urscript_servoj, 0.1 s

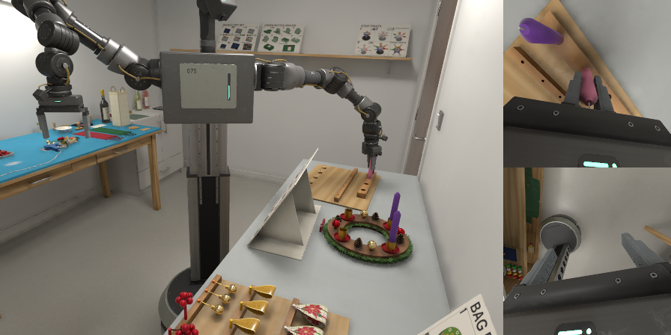R joints -13 129 5 133 -56 20 146, 344 -451 375, 0 0 -100, 0 -100 0, 110. L joints 91 119 -132 69 -44 6 -42, -16 829 100, 0 17 -99, 100 2 0, 20. Torso joints 896. Base. Camera 1397 -43 645, -92 16 -35, 16 99 3
servoj([-0.2207, 2.2469, 0.0889, 2.3222, -0.9747, 0.3511, 2.5402]) # right
rq_move(0) # right
servoj([1.5861, 2.0759, -2.3035, 1.2111, -0.7616, 0.1001, -0.7406]) # left
rq_move(209) # left
set_torso([0.896])
set_base([0.000, 0.000, 0.0000])

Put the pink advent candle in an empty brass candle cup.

servoj([-0.2233, 2.2446, 0.0873, 2.3199, -0.9744, 0.3485, 2.5371]) # right
servoj([1.4556, 2.1191, -2.1107, 1.3318, -0.8388, 0.0728, -0.7315]) # left
rq_move(255) # left
set_torso([0.897])
set_base([0.000, 0.000, 0.0002])
